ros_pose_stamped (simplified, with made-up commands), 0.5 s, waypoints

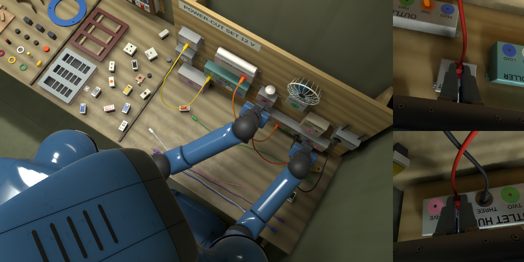R 612 -287 93, 65 -1 -76, 1 100 -1, 10. L 612 -65 231, 71 -1 -70, 2 100 0, 10. Base. Camera 94 -121 1530, 23 15 -96, 53 -85 -1
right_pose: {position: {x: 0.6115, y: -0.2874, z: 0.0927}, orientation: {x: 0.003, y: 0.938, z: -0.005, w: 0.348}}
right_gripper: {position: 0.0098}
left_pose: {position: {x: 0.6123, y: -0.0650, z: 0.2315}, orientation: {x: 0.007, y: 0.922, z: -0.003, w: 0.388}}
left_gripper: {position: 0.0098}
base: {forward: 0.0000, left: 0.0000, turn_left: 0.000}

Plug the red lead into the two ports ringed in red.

right_pose: {position: {x: 0.6101, y: -0.2866, z: 0.0935}, orientation: {x: 0.002, y: 0.940, z: -0.003, w: 0.342}}
right_gripper: {position: 0.0215}
left_pose: {position: {x: 0.6112, y: -0.0645, z: 0.2313}, orientation: {x: 0.002, y: 0.923, z: -0.001, w: 0.385}}
left_gripper: {position: 0.0247}
base: {forward: 0.0004, left: -0.0001, turn_left: 0.000}
